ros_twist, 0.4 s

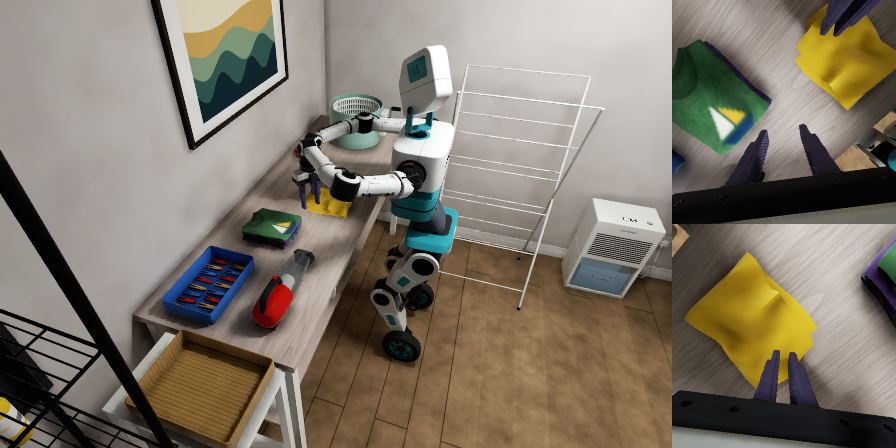R 494 87 64, 0 0 -100, 77 64 0, 15. L 428 286 143, 0 0 -100, -61 -79 0, 52. Base. Camera -154 1512 1111, 28 -73 -62, -93 -36 0

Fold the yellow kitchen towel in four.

right_twist: {linear: {x: -0.011, y: -0.149, z: 0.064}, angular: {x: 0.00, y: -0.01, z: -0.01}}
right_gripper: {position: 0.028}
left_twist: {linear: {x: 0.039, y: -0.115, z: -0.042}, angular: {x: 0.00, y: 0.01, z: -0.27}}
left_gripper: {position: 0.052}
cmd_vel: {linear: {x: 0.000, y: 0.000}, angular: {z: 0.000}}
